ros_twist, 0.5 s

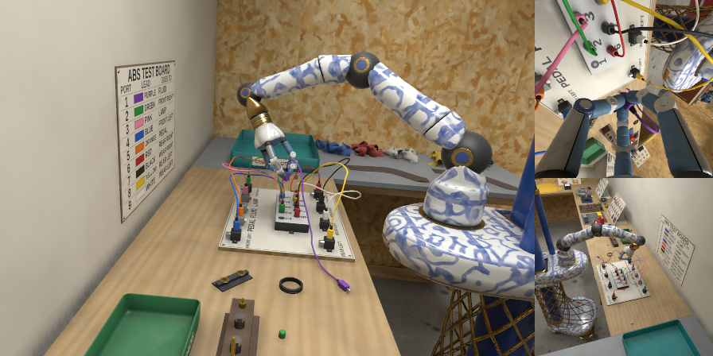R 497 -121 180, -48 35 -81, -59 55 59, 6, tips 0 -7 144, 13 5 145, -11 4 146. Base. Camera 534 955 516, 1 -95 -31, -100 -4 8

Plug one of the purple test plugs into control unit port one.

twist: {linear: {x: 0.001, y: -0.002, z: -0.166}, angular: {x: 0.08, y: 0.01, z: 0.01}}
gripper: {position: 0.014}
thumb: {thumb_x: 0.000, thumb_y: 0.010, thumb_z: -0.007}
index: {index_x: 0.006, index_y: -0.006, index_z: 0.004}
middle: {middle_x: -0.008, middle_y: -0.006, middle_z: 0.004}
cmd_vel: {linear: {x: 0.000, y: 0.000}, angular: {z: 0.000}}
